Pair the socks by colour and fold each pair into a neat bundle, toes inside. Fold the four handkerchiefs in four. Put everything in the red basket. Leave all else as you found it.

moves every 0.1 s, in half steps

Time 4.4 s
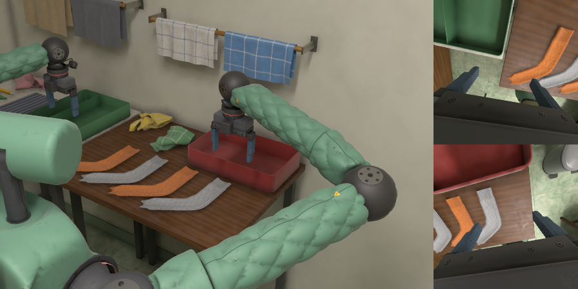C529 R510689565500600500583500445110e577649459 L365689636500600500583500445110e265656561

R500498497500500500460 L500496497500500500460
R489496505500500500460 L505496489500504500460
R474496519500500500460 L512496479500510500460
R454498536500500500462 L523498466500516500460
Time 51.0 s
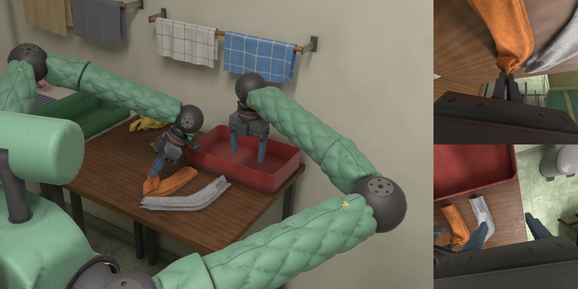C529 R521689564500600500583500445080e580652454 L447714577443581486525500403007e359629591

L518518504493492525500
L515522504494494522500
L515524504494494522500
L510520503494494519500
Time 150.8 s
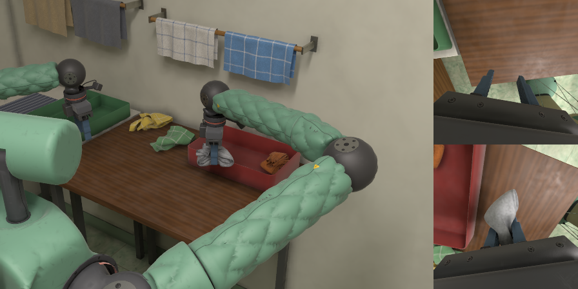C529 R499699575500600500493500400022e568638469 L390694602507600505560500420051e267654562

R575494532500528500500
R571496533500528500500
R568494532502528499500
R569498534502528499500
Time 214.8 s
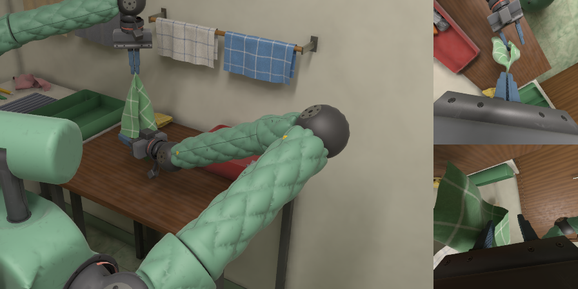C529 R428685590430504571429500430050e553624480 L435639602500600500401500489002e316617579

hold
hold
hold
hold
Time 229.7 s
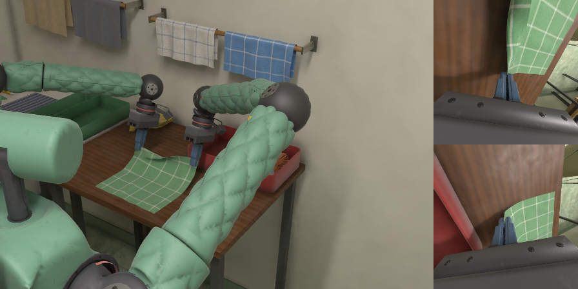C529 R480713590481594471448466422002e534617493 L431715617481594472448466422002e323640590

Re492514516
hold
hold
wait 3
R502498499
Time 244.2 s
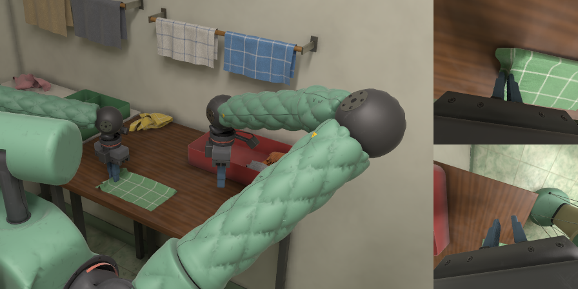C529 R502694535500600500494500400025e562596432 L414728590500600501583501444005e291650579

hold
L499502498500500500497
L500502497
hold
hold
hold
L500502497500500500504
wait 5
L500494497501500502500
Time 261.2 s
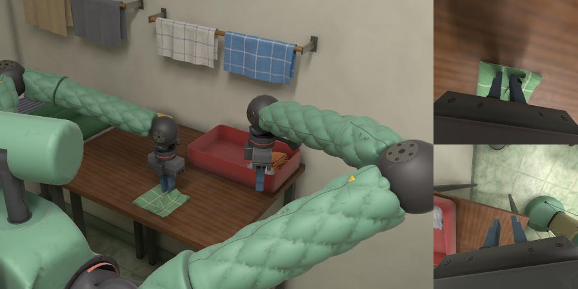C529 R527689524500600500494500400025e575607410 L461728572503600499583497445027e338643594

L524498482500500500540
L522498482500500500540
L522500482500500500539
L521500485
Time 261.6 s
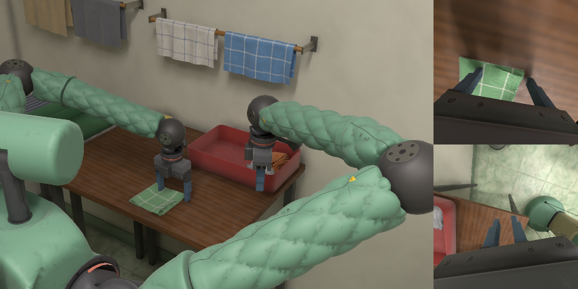C529 R527689524500600500494500400025e575608410 L466728569502600499583498445095e344642595

L521500485e532500504
L513500488e524502502
Le511504502
hold
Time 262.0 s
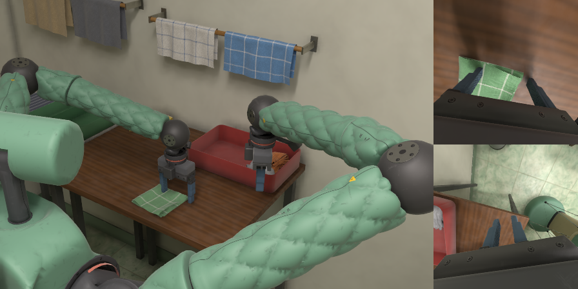C529 R527689524500600500494500400025e575608410 L468728567502600499583498445095e348641595

hold
hold
L498486497
L496474495501500502500
L496466495
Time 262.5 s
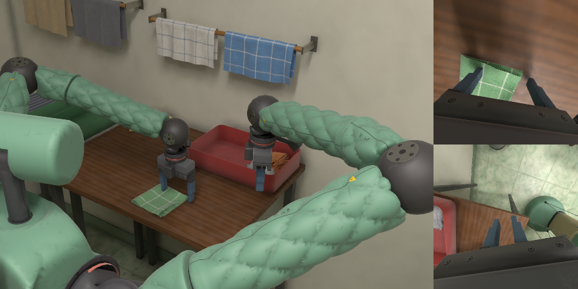C529 R527689524500600500494500400025e575608410 L468726567501600500583499445095e348640595

L495468494502500503500
L495478496
hold
hold
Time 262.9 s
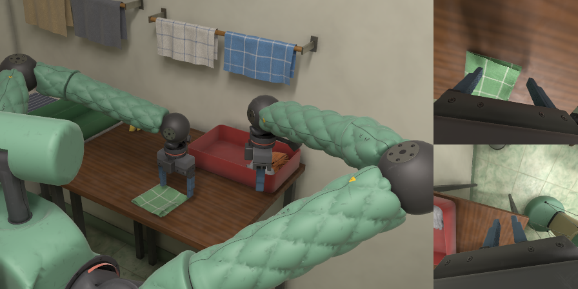C529 R527689524500600500494500400025e575608410 L468722566500600500583500445095e348638594

hold
L494496492500500500460
L489496485500500500460
L485494479500500500460
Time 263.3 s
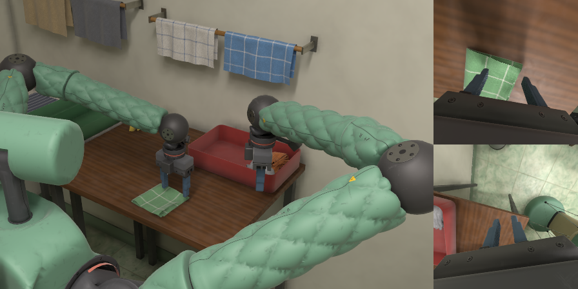C529 R527689524500600500494500400025e575608410 L467722565500600500583500445061e347638594

L480494475500500500478e494498499
L476494470e492496499
L476496470
L482496476
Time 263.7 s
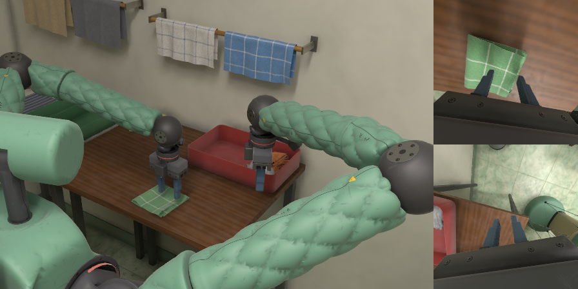C529 R527689524500600500494500400025e575607410 L462721559500600500583500445050e345636593

L487496482
hold
L496498495
hold
hold
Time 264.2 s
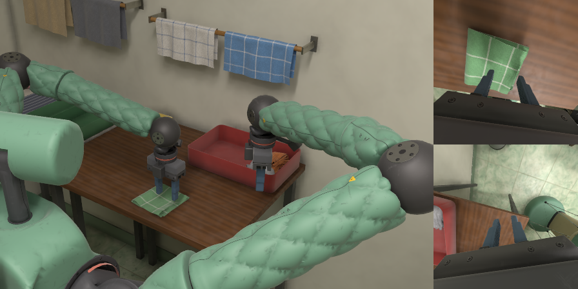C529 R527689524500600500494500400025e575608410 L461721557500600500583500445050e344636593

L496504501500502500500
L494512502500504500500
L492518503500506500500
L494518505500508500500
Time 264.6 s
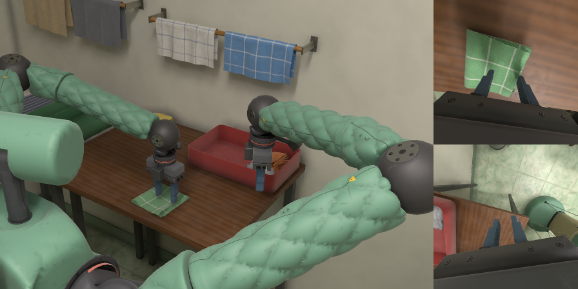C529 R527689524500600500494500400025e575608410 L460723558500600500582501442050e344638594

L494518505500508500500
L495516504502506499500
L496510501
hold
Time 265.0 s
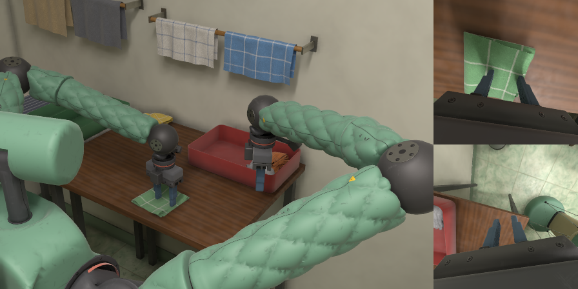C529 R527689524500600500494500400025e575608410 L460727559500600501579501439050e343640594

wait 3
L499500498
L499502498
L499504498
L499504498
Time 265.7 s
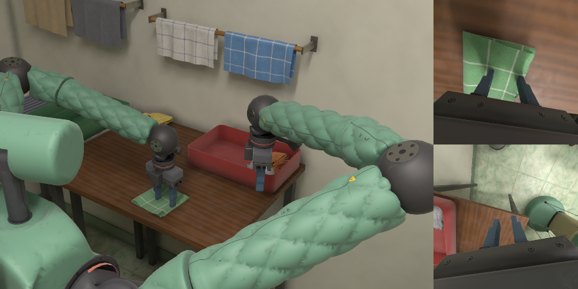C529 R527689524500600500494500400025e575608410 L460728559500600501579501439050e343640594

L499504498
hold
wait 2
L497504500500500500496
hold
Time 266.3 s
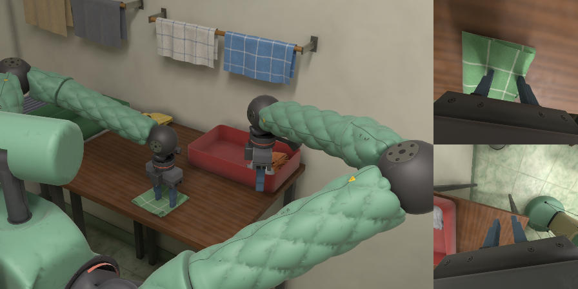C529 R527689524500600500494500400025e575608410 L460728559501600500579500439046e343641594

hold
L497502500501500502496
hold
L497502500501500502496
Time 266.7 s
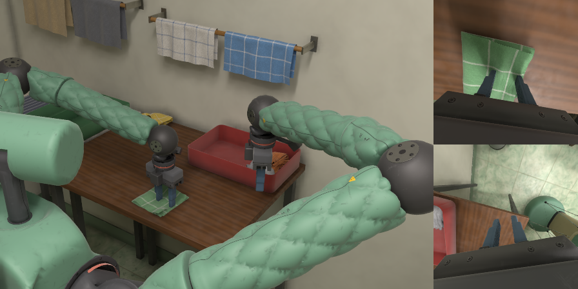C529 R527689524500600500494500400025e575608410 L460728559500600500579500439043e343641594

L497504500
L497504500501500502496
L497502500
L497502500500500500496
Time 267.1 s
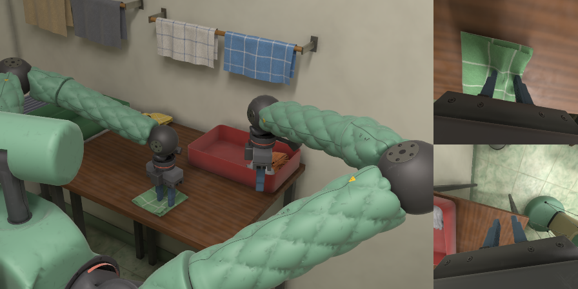C529 R527689524500600500494500400025e575608410 L460728559500600501579500439032e343641594

hold
L496504501501500502496
hold
L497502500501500502496
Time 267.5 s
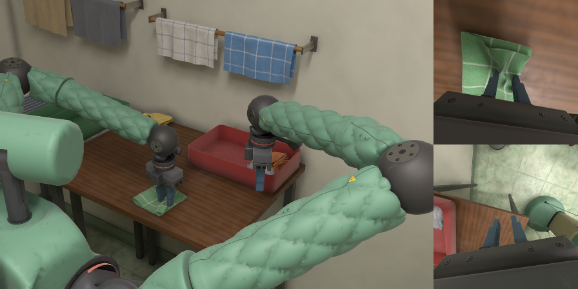C529 R527689524500600500494500400025e575608410 L460728559500600501579500439025e343641595

hold
L497504500500500500496
hold
L496504501501500502496
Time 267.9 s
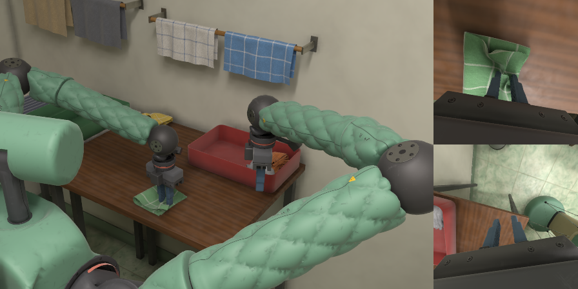C529 R527689524500600500494500400025e575608410 L460728559500600500579500439018e343641595

L496504501501500502500
L497502500501500502496
hold
L497504500500500500496
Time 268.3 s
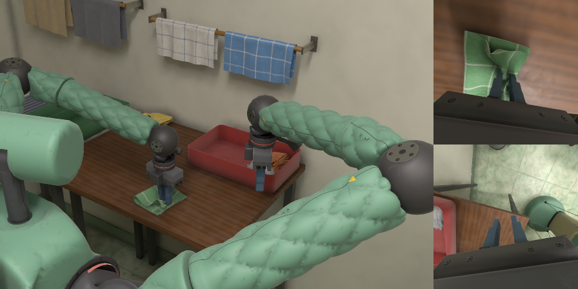C529 R527689524500600500494500400025e575608410 L460728559500600501579500439012e343641595

hold
L497504500500500500497
hold
L497502500501500502497
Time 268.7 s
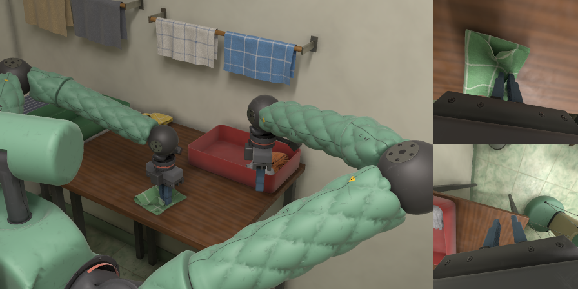C529 R527689524500600500494500400025e575608410 L460728559500600500579500439009e343641595

hold
L497506500
L497504500
L497504500500500500497
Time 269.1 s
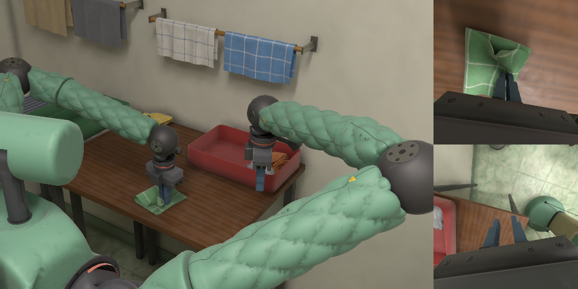C529 R527689524500600500494500400025e575608410 L460728559500600501579501439002e343641594

hold
L497502500
hold
hold
L497502500500500500506
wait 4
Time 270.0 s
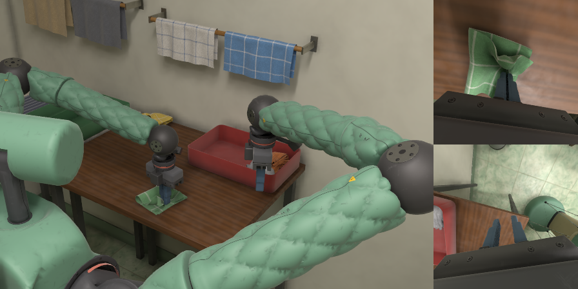C529 R527689524500600500494500400025e575608410 L460728559500600501579500439002e343641595

L497496500
L494488502
L492478503
L491468504
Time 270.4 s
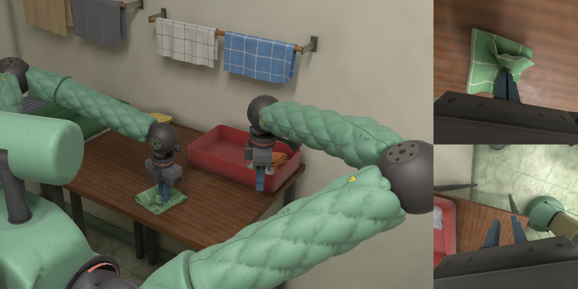C529 R527689524500600500494500400025e575608410 L459725559500600501579501439002e342640594

L491464504
L490464507
L491464509
L491464509e489488495
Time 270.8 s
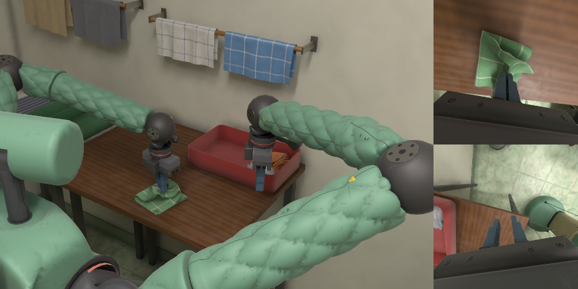C529 R527689524500600500494500400025e575608410 L457718561500600501579500439002e338638593

L491466509
L493466510
L494472509
L496478508
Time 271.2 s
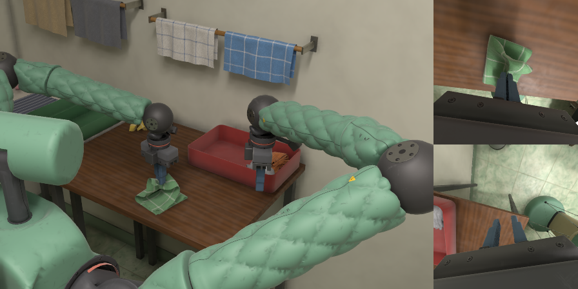C529 R527689524500600500494500400025e575608410 L456712563500600501579501439002e335636592

hold
hold
hold
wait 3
L499502496
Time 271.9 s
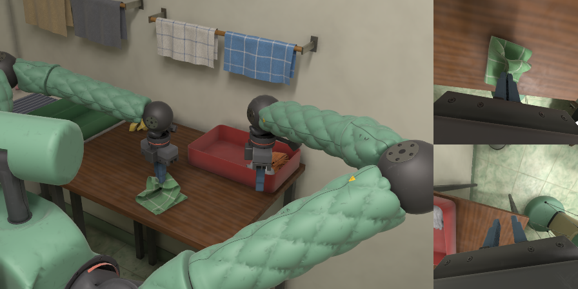C529 R527689524500600500494500400025e575607410 L456712564500600501579501439002e335635592

L503510493
L505518489
L506524488
L506528488
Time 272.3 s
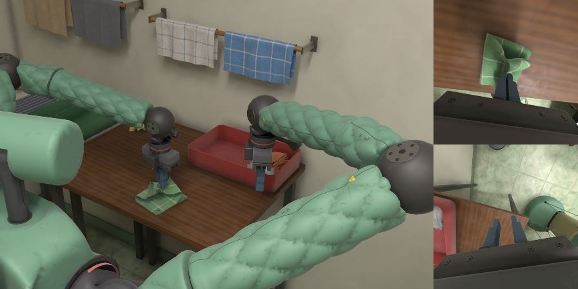C529 R527689524500600500494500400025e575608410 L457715562500600501579501439002e337637592

L506528488e525512507
L507528490e525510507
L509528491
L509528491
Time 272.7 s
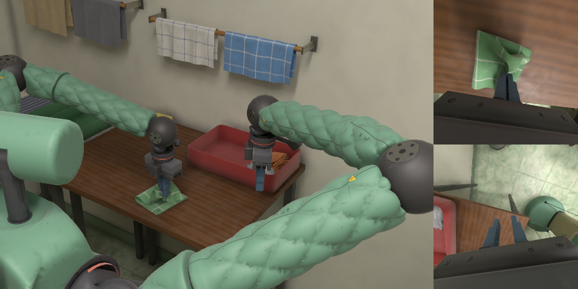C529 R527689524500600500494500400025e575607410 L459723560500600501579501439002e341638593

L507526493
L505522494
L504516495
L500508497
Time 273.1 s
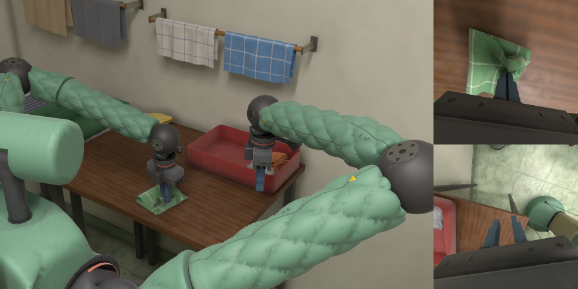C529 R527689524500600500494500400025e575607410 L460727559500600501579501439002e343641595

hold
hold
hold
L499498498
hold
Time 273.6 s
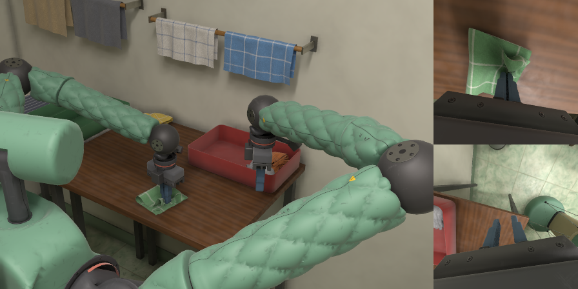C529 R527689524500600500494500400025e575607410 L460727559500600501579501439002e344641595

hold
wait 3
L499500498
hold
hold
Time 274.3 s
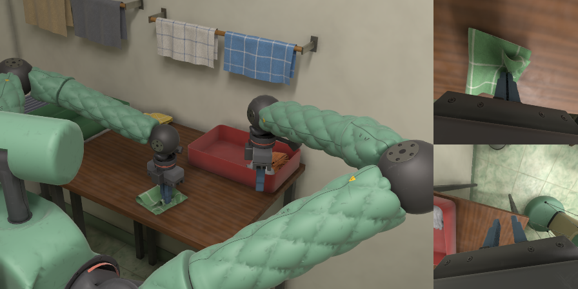C529 R527689524500600500494500400025e575607410 L460728559500600501579501439002e344641595

hold
hold
L497498500500500500540
L497498500500500500540
L499498498500500500540
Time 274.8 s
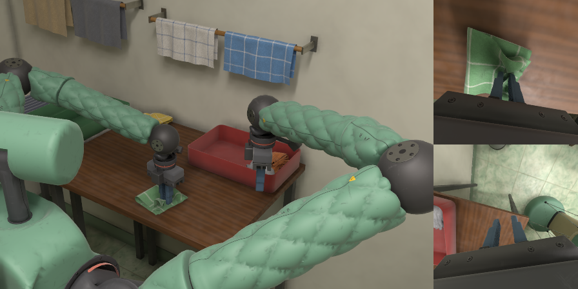C529 R527689524500600500494500400025e575607410 L460728559500600501579501439023e344641595

L499498498500500500540
L499498498500500500521
hold
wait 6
R503504493504494499535 L499484498500502500515
